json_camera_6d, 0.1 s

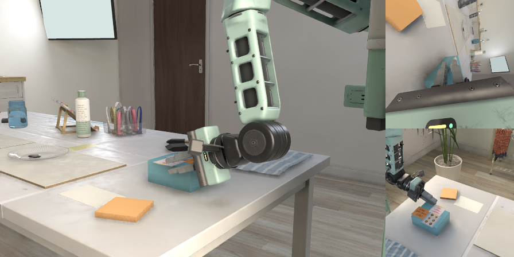R -41 78 797, -76 25 61, -24 -97 10, 12. Camera 270, 0 -99 -17
{"arm": {"position": [-0.041, 0.078, 0.797], "rotation": [-0.610, 0.072, -0.789, -0.239, -0.966, 0.097], "gripper": 0.012}}

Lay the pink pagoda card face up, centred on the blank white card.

{"arm": {"position": [-0.045, 0.078, 0.802], "rotation": [-0.608, 0.070, -0.791, -0.232, -0.968, 0.092], "gripper": 0.009}}
